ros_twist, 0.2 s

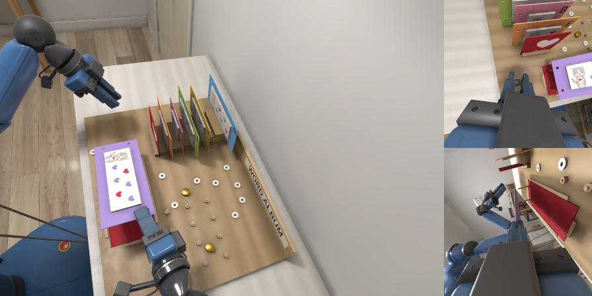R 427 -66 123, -21 96 -20, 0 -21 -98, 1. L 416 281 123, 54 -19 -82, -34 -94 0, 17. Base. Camera 444 -284 692, 30 49 -82, 93 -34 14

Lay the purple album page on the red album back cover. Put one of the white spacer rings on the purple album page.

right_twist: {linear: {x: -0.009, y: -0.005, z: -0.022}, angular: {x: 0.00, y: 0.00, z: 0.00}}
right_gripper: {position: 0.000}
left_twist: {linear: {x: 0.000, y: 0.000, z: 0.000}, angular: {x: 0.00, y: 0.00, z: 0.00}}
left_gripper: {position: 0.000}
cmd_vel: {linear: {x: 0.000, y: 0.000}, angular: {z: 0.00}}
